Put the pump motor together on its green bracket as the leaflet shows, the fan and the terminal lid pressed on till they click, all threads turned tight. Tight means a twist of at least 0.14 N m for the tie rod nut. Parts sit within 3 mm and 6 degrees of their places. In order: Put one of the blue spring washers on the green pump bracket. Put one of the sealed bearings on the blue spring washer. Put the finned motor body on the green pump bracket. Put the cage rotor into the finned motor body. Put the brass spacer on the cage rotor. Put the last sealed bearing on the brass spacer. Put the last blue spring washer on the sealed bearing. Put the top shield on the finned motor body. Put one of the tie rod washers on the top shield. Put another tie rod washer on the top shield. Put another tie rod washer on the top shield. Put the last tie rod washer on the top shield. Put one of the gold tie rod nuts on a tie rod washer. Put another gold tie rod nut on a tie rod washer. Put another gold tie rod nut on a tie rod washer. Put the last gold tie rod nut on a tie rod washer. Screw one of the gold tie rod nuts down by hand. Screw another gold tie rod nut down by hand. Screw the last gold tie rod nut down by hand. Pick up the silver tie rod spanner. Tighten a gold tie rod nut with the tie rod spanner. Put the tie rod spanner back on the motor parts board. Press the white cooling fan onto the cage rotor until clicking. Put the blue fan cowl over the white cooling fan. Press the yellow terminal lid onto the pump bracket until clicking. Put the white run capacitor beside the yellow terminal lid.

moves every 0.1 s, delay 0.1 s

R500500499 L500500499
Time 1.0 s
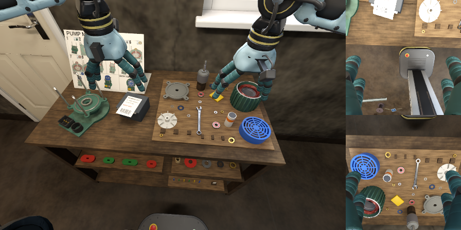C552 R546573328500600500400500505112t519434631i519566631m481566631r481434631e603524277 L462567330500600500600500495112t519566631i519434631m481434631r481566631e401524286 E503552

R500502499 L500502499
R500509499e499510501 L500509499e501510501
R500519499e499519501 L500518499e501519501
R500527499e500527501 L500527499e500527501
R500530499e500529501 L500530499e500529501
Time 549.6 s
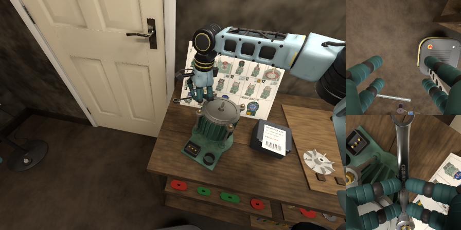C549 R523597356500600500474500597004t519490609i519510609m481511609r481490609e581538305 L393579279500600500599500513056t519536631i519464631m481463631r481536631e374558213 E493549

R500499509500519500500
R500499511501522500500
R501499512501523500500
R502499512501524500500e489499503
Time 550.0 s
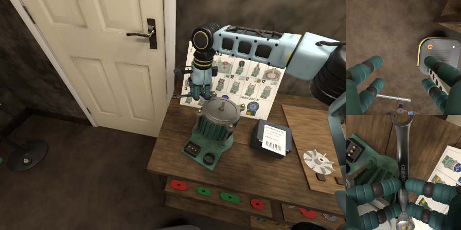C549 R523597359500600500492500600004t519490609i519510609m481511609r481490609e578538306 L393580279500600500599500513056t519536631i519464631m481463631r481536631e374558213 E493549

R502500512500524500500e488499503
R503500512500524500500e489499502
R504499512500524500500
R505499512501525500500
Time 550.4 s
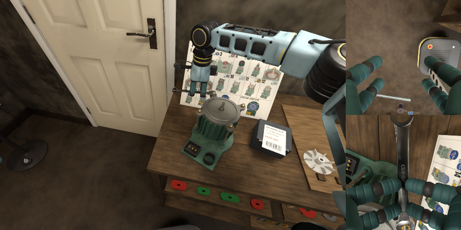C549 R523597363500600500517500598004t519490609i519510609m481511609r481490609e575538307 L393579279500600500599500513056t519536631i519464631m481463631r481536631e374558213 E493549

R506499512501525500500
R507500512501525500500
R508500511501524500500
R508500510501521500500
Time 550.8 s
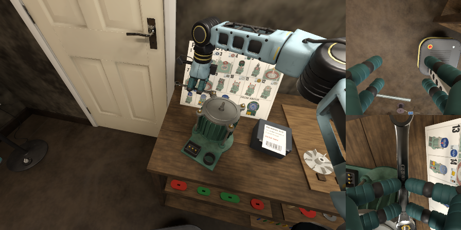C549 R524597367500600500543500590004t519490609i519510609m481511609r481490609e572538307 L393579279500600500599500513056t519536631i519464631m481463631r481536631e374558213 E493549

R507500508500518500500
R506499505500512500500
hold
Ri499490491m499488490r499511491
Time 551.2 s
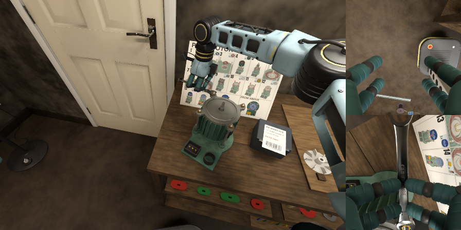C549 R525597370500600500560500580004t519490609i519509609m481511609r481490609e571539308 L393579279500600500599500513056t519536631i519464631m481463631r481536631e374558213 E493549

R503499500501502500500
hold
hold
hold
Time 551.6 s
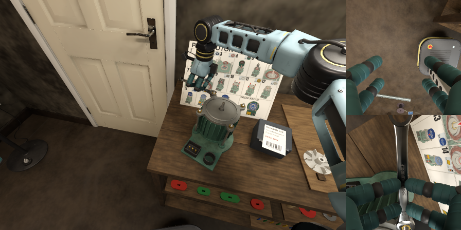C549 R526597370500600500562500579004t519490609i519509609m481511609r481490609e571539308 L393579279500600500599500513056t519536631i519464631m481463631r481536631e374558213 E493549

R501500497500496500500
R499500495500492500500
R499500495500492500500
hold
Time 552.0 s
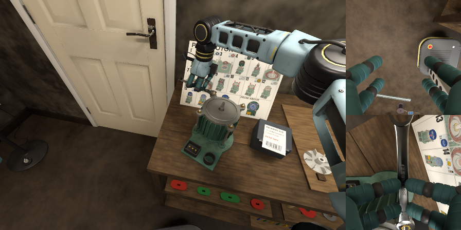C549 R525597370500600500558500581004t519490609i519510609m481510609r481490609e571539308 L393579279500600500599500513056t519536631i519464631m481463631r481536631e374558213 E493549

R499499498i499490492m499489491r499511491
R497499499
R494499501
R492499501
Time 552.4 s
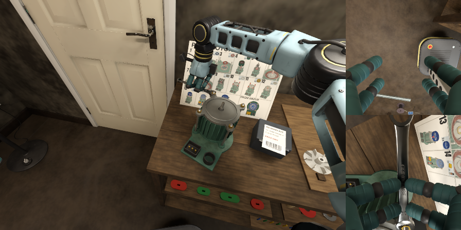C549 R524597369500600500556500583004t519490609i519509609m481510609r481490609e571539308 L393579279500600500599500513056t519536631i519464631m481463631r481536631e374558213 E493549

R491499502
R491499502
R492498502
R493497501
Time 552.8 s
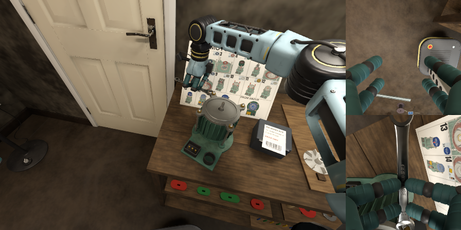C549 R522597370500600500555500583004t519490609i519509609m481510609r481490609e568539308 L393579279500600500599500513056t519536631i519464631m481463631r481536631e374558213 E493549

R495494501
R496491500
R499488500i499490492m499489491r499511491e494493499
R500486499i499490492m499489491r499511491
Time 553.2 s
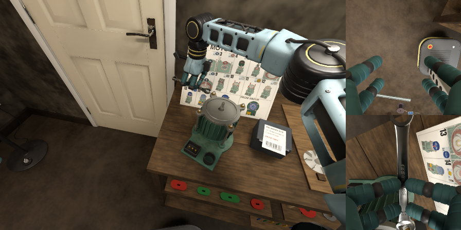C549 R519595371500600500555500583004t519490609i519509609m481510609r481490609e565539309 L393579279500600500599500513056t519536631i519464631m481463631r481536631e374558213 E493549

R501488499i499490492m499489491r499511491
Ri499490492m499489491r499511490
hold
hold
